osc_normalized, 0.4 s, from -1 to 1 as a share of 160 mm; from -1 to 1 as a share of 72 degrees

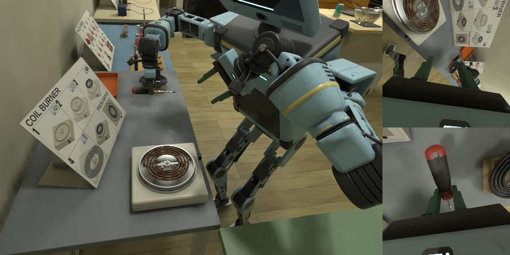R 356 -381 87, 0 3 -100, -42 -91 -3, 26. L 382 64 340, 27 -61 -74, 31 -68 67, 57. Base. Camera 762 506 681, -46 -61 -64, -84 54 8

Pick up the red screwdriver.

[0.114, 0.492, 0.233, 0.143, 0.006, 0.452, 1.00, 0.029, -0.056, -0.072, 0.000, 0.000, 0.000, -0.05, 0.000, 0.000, 0.000]
